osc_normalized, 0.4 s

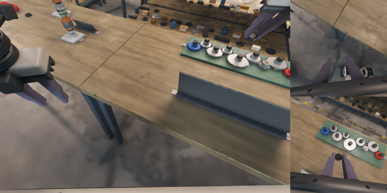R 571 -359 1055, 48 -8 -87, -17 -98 0, 24. L 369 250 983, 18 3 -98, 17 -98 0, 48. Base. Camera 143 -1 1302, 59 -1 -81, -1 -100 0

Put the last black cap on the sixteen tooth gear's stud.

[0.229, -0.534, -0.073, 0.001, -0.007, -0.091, 1.00, 0.000, 0.000, 0.000, 0.000, 0.000, 0.000, 0.24, 0.000, 0.000, 0.000]
